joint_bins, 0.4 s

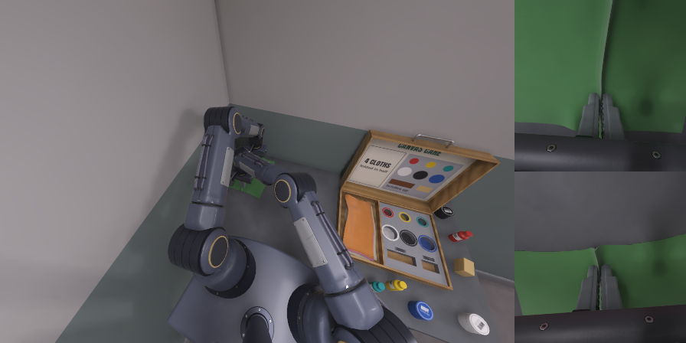R joints -47 97 14 35 -30 66 59, 418 299 13, 0 0 -100, -8 100 0, 3. L joints 9 64 -9 65 -16 48 2, 593 312 13, 0 0 -100, -9 100 0, 3. Torso joints 571. Base. Head 26 54. Camera 38 33 775, 52 25 -81, 44 -90 0

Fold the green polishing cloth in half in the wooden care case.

127 121 128 134 129 129 129 12 126 122 128 132 128 131 127 0 128 128 128 128 128 128
